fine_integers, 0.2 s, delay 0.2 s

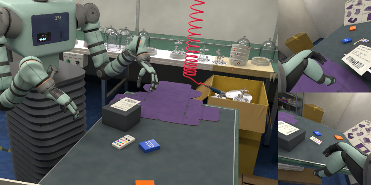R 436 -170 929, -3 37 -93, 100 4 -2, 52, tips 13 7 105, 18 71 106, 3 71 105. L 481 195 943, 5 -37 -93, -100 -7 -2, 52, tips 13 -7 105, 18 -71 106, 4 -71 105. Base. Camera 1223 -722 1416, -59 70 -39, 75 66 4
43628,-17044,92910,-19706,-20369,-3555,5179,1279,687,10462,1771,7108,10565,346,7144,10537,48113,19492,94256,20987,-19588,4256,5170,1291,-685,10462,1769,-7090,10562,351,-7140,10533,0,0,0

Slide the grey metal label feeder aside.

46374,-12369,90131,-17639,-18748,-5956,3969,1220,1103,10447,1769,6759,10526,348,6710,10490,47298,17105,90488,19692,-17408,7080,4013,1231,-1100,10447,1767,-6779,10522,353,-6806,10486,1,-5,-2
